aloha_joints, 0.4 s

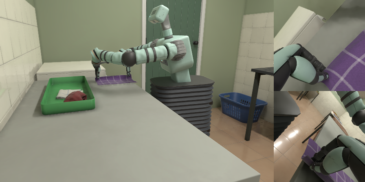R joints 62 68 -49 128 122 -59 -23, 383 -80 36, -4 23 -97, -16 96 23, 0, tips 13 28 105, 19 38 104, 5 40 106. L joints 93 29 -63 65 117 -72 -12, 614 -46 35, -1 1 -100, -16 99 1, 0, tips 12 -28 105, 16 -40 105, 4 -40 106. Torso joints 137. Base. Camera 565 1439 346, -15 -95 -28, -99 16 0
[1.619, 0.514, -1.100, 1.135, 2.037, -1.248, -0.210, 0.00, 0.012, -0.028, 0.105, 0.016, -0.040, 0.105, 0.004, -0.040, 0.106, 1.079, 1.179, -0.861, 2.233, 2.128, -1.036, -0.399, 0.00, 0.013, 0.028, 0.105, 0.019, 0.038, 0.104, 0.005, 0.040, 0.106, 0.137, 0.000, 0.000, 0.000]

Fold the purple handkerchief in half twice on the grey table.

[1.635, 0.375, -1.101, 0.970, 2.001, -1.219, -0.263, 0.00, 0.015, -0.047, 0.098, 0.016, -0.028, 0.100, 0.004, -0.034, 0.103, 0.925, 1.253, -0.779, 2.181, 2.271, -1.042, -0.641, 0.00, 0.014, 0.047, 0.098, 0.016, 0.028, 0.100, 0.004, 0.034, 0.103, 0.137, 0.000, 0.000, 0.000]
